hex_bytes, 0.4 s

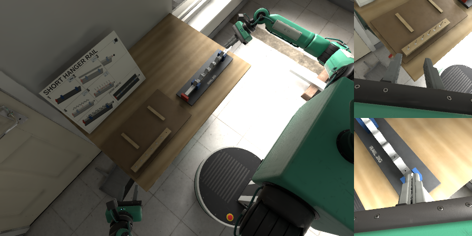R 274 900 746, -64 72 -25, -36 1 93, 1. L -173 808 14, -4 68 73, 100 0 5, 40. Base. Camera 1006, 0 94 35, 100 0 0

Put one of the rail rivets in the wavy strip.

7A882585B800800800FF27FF8037FC800800800A2F800800800
